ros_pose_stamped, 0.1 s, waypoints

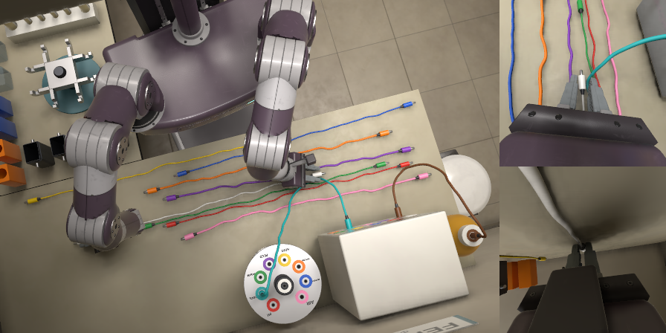R 257 -514 18, -12 -76 -64, 99 -15 -1, 12. L 358 172 24, 30 63 -71, 91 -42 2, 23. Base. Camera 438 -78 1343, -13 6 -99, 41 91 0
right_pose: {position: {x: 0.2573, y: -0.5138, z: 0.0185}, orientation: {x: 0.686, y: 0.592, z: -0.324, w: 0.274}}
right_gripper: {position: 0.0120}
left_pose: {position: {x: 0.3583, y: 0.1719, z: 0.0241}, orientation: {x: -0.777, y: -0.503, z: -0.322, w: 0.198}}
left_gripper: {position: 0.0226}
base: {forward: 0.0000, left: 0.0000, turn_left: 0.000}

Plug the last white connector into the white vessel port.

right_pose: {position: {x: 0.2556, y: -0.5136, z: 0.0162}, orientation: {x: 0.685, y: 0.593, z: -0.326, w: 0.272}}
right_gripper: {position: 0.0001}
left_pose: {position: {x: 0.3557, y: 0.1680, z: 0.0301}, orientation: {x: -0.778, y: -0.500, z: -0.323, w: 0.201}}
base: {forward: 0.0001, left: 0.0000, turn_left: 0.000}
